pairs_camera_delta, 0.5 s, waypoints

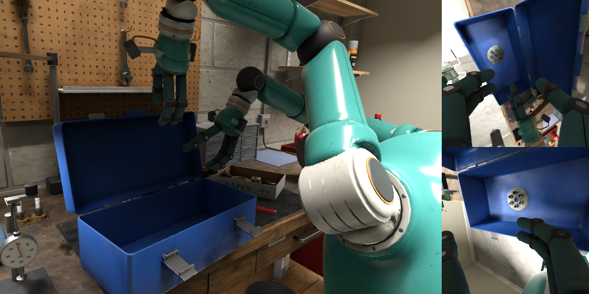R -26 41 772, -43 90 -8, 57 34 75, 88, tips 0 -95 134, 12 11 146, -12 9 146. L -114 -78 609, -25 78 58, -41 -62 67, 60, tips 0 39 146, 12 -38 147, -12 -37 147. Camera 446, 5 -97 -23

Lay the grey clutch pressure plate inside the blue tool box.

done
